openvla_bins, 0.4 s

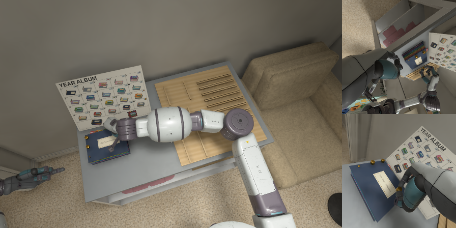R -274 101 1046, 0 44 90, -74 -61 30, 4, tips 24 40 133, 27 74 135, 9 55 83. L -526 250 889, 94 -34 -4, -18 -39 -90, 0, tips 44 -96 117, 40 -136 150, 8 -50 80. Base. Camera 1080, 0 -44 -90

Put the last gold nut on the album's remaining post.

69 168 104 128 113 98 0 128 128 128 128 128 128 128 128 128 128 128 128 128 128 128 0 128 128 128 128 128 128 128 128 128 128 128 128
